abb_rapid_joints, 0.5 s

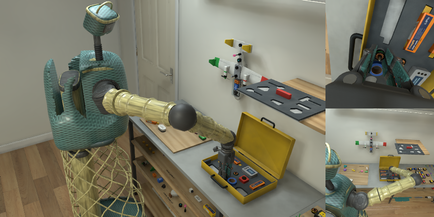R joints 111 56 36 104 -86 -53 -68, 683 -419 53, 0 -1 -100, 94 33 0, 25. Torso joints 792. Base. Camera 80 -1703 1188, 17 87 -46, 98 -20 -2
MoveAbsJ [111.1,56.0,36.3,103.9,-86.3,-52.9,-68.0], vmax, fine, tool0;
g_MoveTo 25.5;
Set_torso [792.4];
Set_base [0.0,0.0,0.0];

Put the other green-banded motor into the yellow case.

MoveAbsJ [111.8,53.8,34.5,105.0,-91.3,-53.2,-62.4], vmax, fine, tool0;
g_MoveTo 0.0;
Set_base [0.1,0.0,0.0];
